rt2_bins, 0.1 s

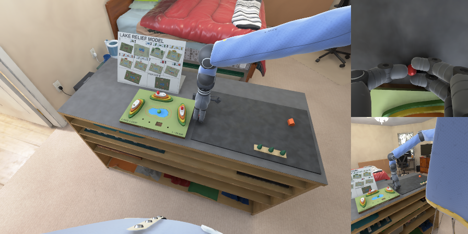R 713 -5 15, 0 0 -100, -99 11 0, 4, tips 0 -14 158, 15 12 160, -15 12 160. Base. Camera 133 11 718, 61 13 -78, 20 -98 0

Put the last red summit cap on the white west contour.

0 128 132 141 128 128 120 254 128 128 128 128 128 128 128 128 128 128 128 128
